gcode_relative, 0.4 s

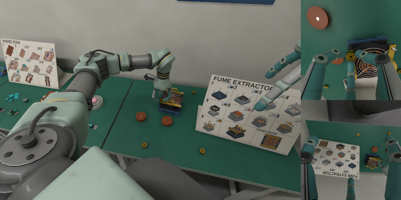R 448 -56 433, 0 0 -100, 0 100 0, 142, tips 0 -82 147, 71 41 147, -71 41 147. L 539 328 109, 0 0 -100, 74 67 0, 24, tips 0 20 146, 18 -10 147, -17 -9 146. Base. Head 38 46. Camera 90 51 645, 54 43 -72, 62 -79 0

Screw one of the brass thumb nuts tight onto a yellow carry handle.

T2 G91 G1 X0.0 Y0.0 Z-0.1 A-0.1 B0.1 C50.0 S25.2
